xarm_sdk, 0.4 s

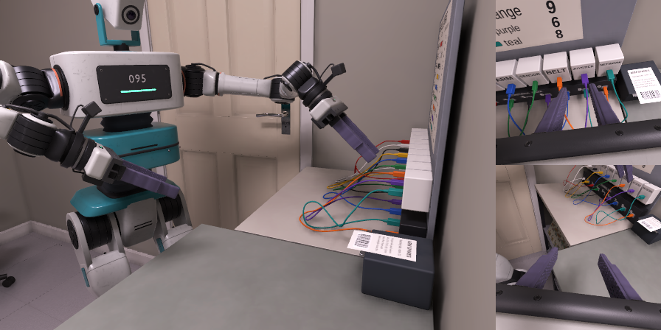R 400 -81 966, 18 82 -54, 98 -21 0, 80. L 662 322 1000, 67 24 -70, 34 -94 0, 43. Base. Camera 1013 -391 1193, -71 64 -27, 68 73 -4
right.set_servo_cartesian([400.5, -81.3, 966.1, 179.8, -57.3, 78.0])
right.set_gripper_position(529)
left.set_servo_cartesian([661.8, 322.0, 1000.1, 179.8, -45.4, 20.1])
left.set_gripper_position(285)
base.move(0.0, 0.0, 0.0)

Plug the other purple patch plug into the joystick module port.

right.set_servo_cartesian([400.2, -81.3, 966.2, 179.7, -57.3, 78.1])
left.set_servo_cartesian([583.0, 333.0, 1041.1, 179.9, -44.7, 20.0])
left.set_gripper_position(399)
